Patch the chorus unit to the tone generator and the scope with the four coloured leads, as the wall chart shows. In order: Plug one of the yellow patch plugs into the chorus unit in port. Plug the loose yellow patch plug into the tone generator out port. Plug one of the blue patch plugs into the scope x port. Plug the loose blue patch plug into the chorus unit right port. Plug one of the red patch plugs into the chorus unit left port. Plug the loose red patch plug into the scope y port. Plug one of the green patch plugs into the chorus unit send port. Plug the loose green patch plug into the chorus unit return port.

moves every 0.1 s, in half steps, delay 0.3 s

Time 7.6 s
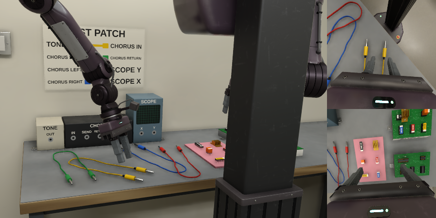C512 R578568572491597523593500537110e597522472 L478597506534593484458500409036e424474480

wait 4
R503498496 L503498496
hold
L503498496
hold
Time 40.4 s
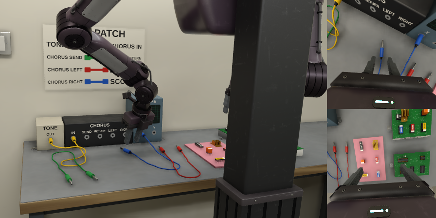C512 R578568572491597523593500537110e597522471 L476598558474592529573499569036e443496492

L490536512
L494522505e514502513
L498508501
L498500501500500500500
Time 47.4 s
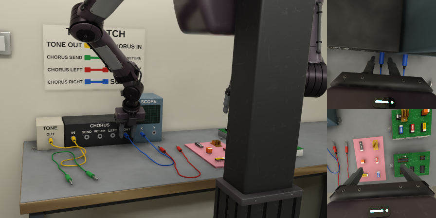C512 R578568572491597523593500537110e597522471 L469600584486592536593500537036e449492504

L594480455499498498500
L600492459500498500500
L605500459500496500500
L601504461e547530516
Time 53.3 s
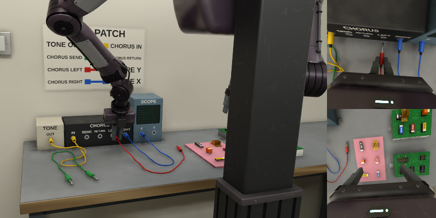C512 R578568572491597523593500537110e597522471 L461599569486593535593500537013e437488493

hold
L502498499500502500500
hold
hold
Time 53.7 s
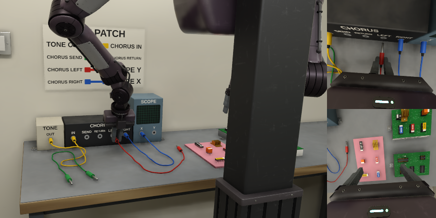C512 R578567572491597523593500537110e597522471 L461600569486593535593500537013e438489493

L498498505500498500500
L496498513
L496498518
L494496519
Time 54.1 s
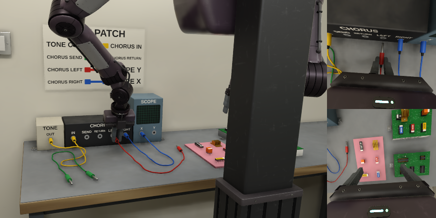C512 R578568572491597523593500537110e597522471 L461600570486593535593500536013e438489494

L494496519
L492498520
L492498520
L493498522
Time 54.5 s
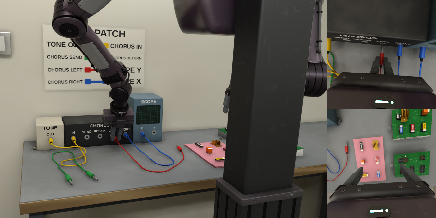C512 R578568572491597523593500537110e597522471 L459600574486593535593500537013e440489496

L491496525
L490496528
L487496532
L486496534e510498515
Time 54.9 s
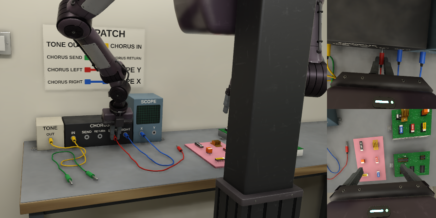C512 R578567572491597523593500537110e597522471 L458600577487593533593501536013e442490498

L486498534507498501500e507496514
L488498529
hold
hold
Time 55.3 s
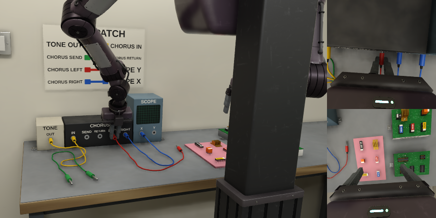C512 R578567572491597523593500537110e597523472 L457600579487594532593500536013e444489501

hold
L497498508
L500498500
L502498499
L502498499
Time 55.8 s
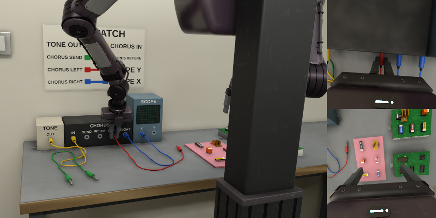C512 R578567572491597523593500537110e597523472 L457600579487594532593500536013e444489501

hold
L502498499
L502498499503500501523
hold
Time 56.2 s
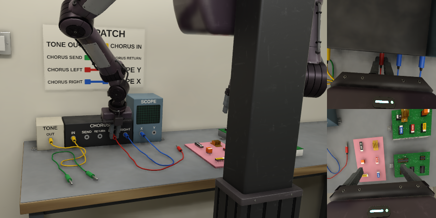C512 R578568572491597523593500537110e597523471 L457600579487593533593500537013e443489500

hold
hold
hold
hold
L501498497
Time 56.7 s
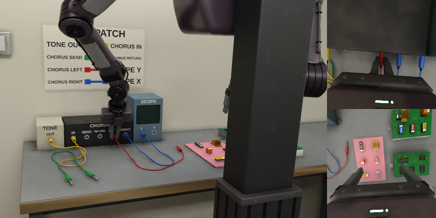C512 R578568572491597523593500537110e597523471 L457600579487593534593500537013e443489500

hold
hold
hold
hold
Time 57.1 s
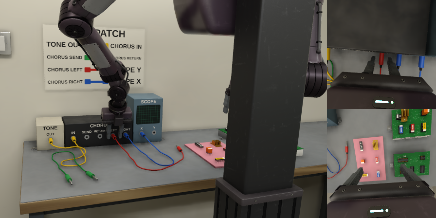C512 R578568572491597523593500537110e597522471 L457600579487593535593500537036e442489499

hold
L503494496
L511474487
L527452479
L562454477501504502500
L600468480501506502500e509498513
L621486482500508500500e530512527
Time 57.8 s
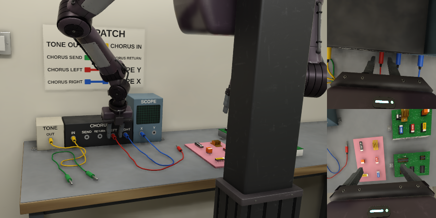C512 R578568572491597523593500537110e597522471 L459597578487593535593500537036e439487497

L626496486500508500500e541522531
L629502487500508500500e551528532
L627500488501508502500e558528533
L627500484503508501500e564530532
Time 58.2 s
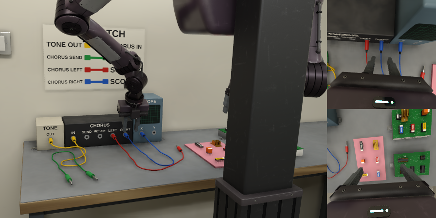C512 R578567572491597523593500537110e597522471 L477591574488593536594500533036e441488499

L623500485502508499500e568530530
L612510486500506500500e572528526
L594518489500504500500e569524520
L557524493
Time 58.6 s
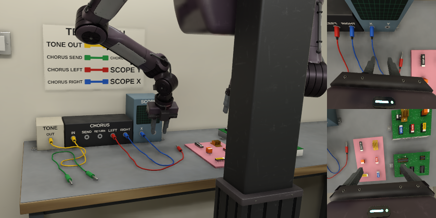C512 R578568572491597523593500537110e597523471 L508592571490592537596500526036e457496508

L523524497
L503518496
L498508496
hold
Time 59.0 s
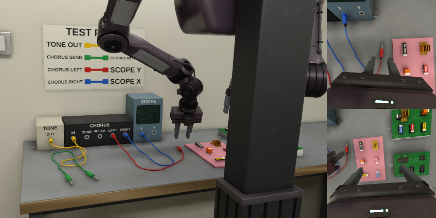C512 R579568572491597523593500537110e597523471 L525595569490592537597500524036e467499510

hold
hold
L493524508500502500500
L487548518
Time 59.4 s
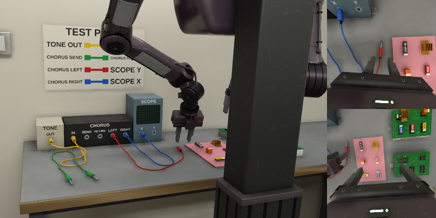C512 R578568572491597523593500537110e597523471 L526598569491592537597500524036e469500510

L489548517497502499500
L493536513
L497522506
L498510501
